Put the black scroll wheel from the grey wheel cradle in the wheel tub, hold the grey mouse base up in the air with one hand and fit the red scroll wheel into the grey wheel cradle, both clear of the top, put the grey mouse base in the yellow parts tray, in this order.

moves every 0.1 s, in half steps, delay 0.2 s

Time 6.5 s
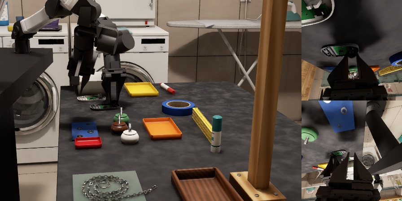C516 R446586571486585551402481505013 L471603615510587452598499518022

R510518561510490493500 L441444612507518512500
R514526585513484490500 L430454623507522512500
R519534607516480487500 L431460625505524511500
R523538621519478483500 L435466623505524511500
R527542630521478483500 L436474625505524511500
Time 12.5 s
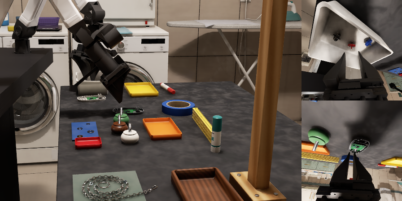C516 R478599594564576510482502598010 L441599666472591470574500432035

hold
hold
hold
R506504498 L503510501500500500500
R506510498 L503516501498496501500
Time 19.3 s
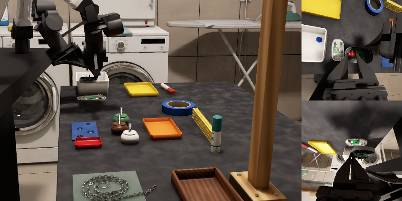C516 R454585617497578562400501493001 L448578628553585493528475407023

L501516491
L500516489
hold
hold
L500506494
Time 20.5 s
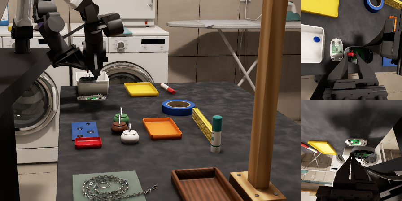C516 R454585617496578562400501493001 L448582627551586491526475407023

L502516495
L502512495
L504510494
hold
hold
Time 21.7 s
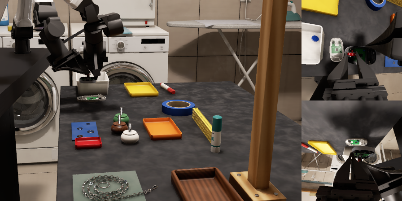C516 R454585617496578562400501493001 L448585627551586491526475407023

L501510497
hold
L501504497
hold
hold
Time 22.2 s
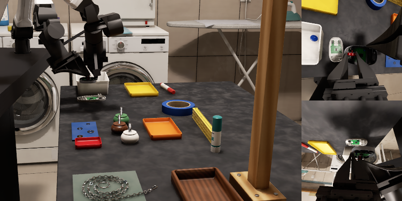C516 R454585617497579562400501493001 L448586626551585491526475407023

L501502497497500499510
L501502497498500501505
hold
hold
hold
hold
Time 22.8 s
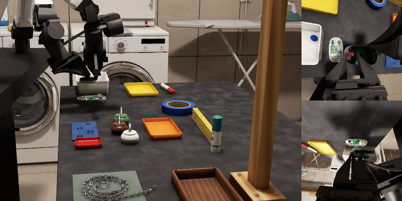C516 R454585617497579562400501493001 L448586627551585491526475407028

L497500499
L494492500
L491484504
L488472507
L483464520499498503512
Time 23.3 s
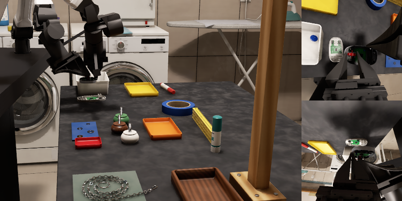C516 R454585617496579562400501493001 L448586627551585491526475407028

L475462539499494507500
R506500508503500501500 L472462562495486513520
R520500517502506499500 L471466586492478517500
R542502539503512497500 L471472606488470523500
R563504562503520497500 L470480619487464525500
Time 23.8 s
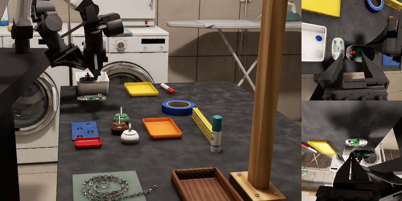C516 R454585618497579562400501493001 L445578632551585490528472408054

R584508582503528497500 L467484622486462528500
R601512594503536497500 L464488621486460528500
R609516599504540498500 L468494609488464527500
R613520602504542498500 L471502590489470524500
R611520603504544500500 L476508562
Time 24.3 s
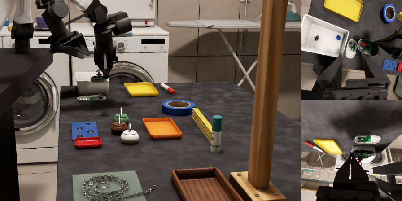C516 R466587630504577563400503502001 L443573653543590492550469419054

R600520599505544502500 L480510535495488513500
R594522593506544504500
R590526590506542504500
R582534580506540504500
R567544565505536507500
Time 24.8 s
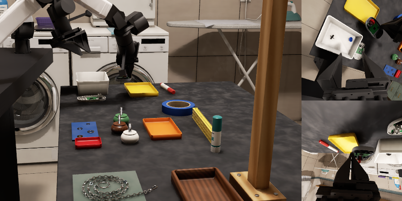C516 R486590650519574564403504523001 L440573663536593493561471426054

R543548545503530507500
R524542527500522506500
R510530513
R504516505500510504500
hold
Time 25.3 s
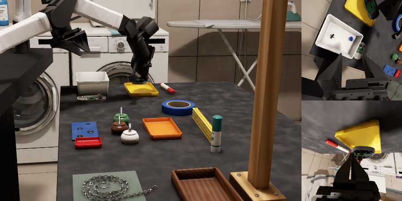C516 R498596662529571563408503539001 L440573663536593493561471426054

hold
hold
R500514496501502502500
R502522495503502503500
R503536497
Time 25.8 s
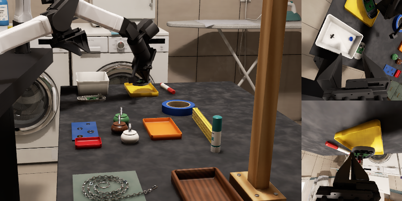C516 R498597662530572563409502541001 L440573663536593493561471426054

R503542503505500502500
R504540505507500501500
R503536507
R503524507
R504516509
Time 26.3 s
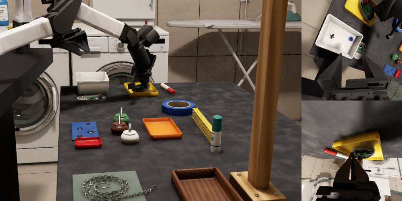C516 R498604661529572563409501542001 L440573663536593493561471426054

hold
R503504507504500500500
R502504506
hold
R502504504503500501510
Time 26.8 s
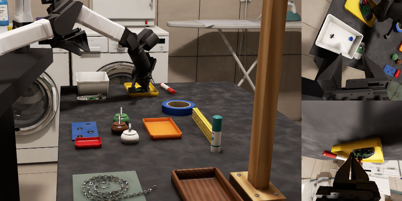C516 R499606662530571564409501541001 L440573663536593493561471426054

R499504503503500501508
hold
hold
R499500503
R499490503
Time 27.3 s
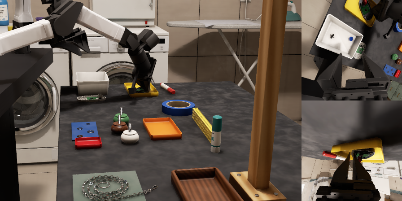C516 R499606662530571564409501541008 L440573663536593493561471426054

R498478501501500502500
R496464495
R490448487500498500500
R482428473
R472416460501498497500
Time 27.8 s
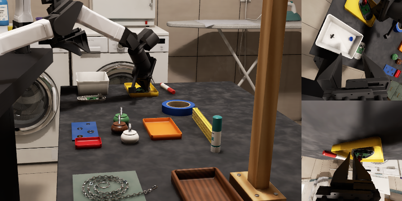C516 R499603662530571564409501541008 L440573663536593493561471426054

R465408452
R461404454504496494540
R464418461505496496540
R470438469503496497540
R481462480502496499519
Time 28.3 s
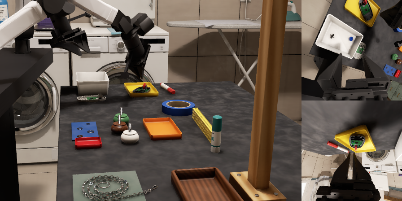C516 R491587652529571564409500542042 L440573663536593493561471426054

hold
hold
hold
R496496500
hold
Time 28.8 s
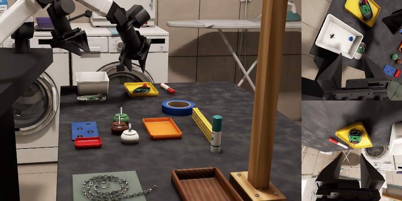C516 R489584650529571564409500541050 L440573663536593493561471426054

hold
hold
hold
hold
hold
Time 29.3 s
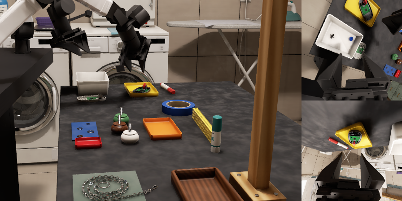C516 R489584650529571564409500541050 L440573663536593493561471426054

hold
hold
hold
hold
hold
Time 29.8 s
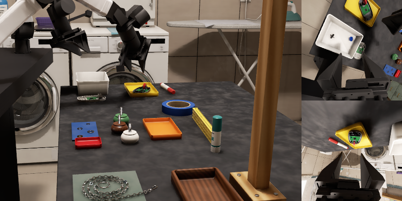C516 R489584650529571564409500541050 L440573663536593493561471426054

done
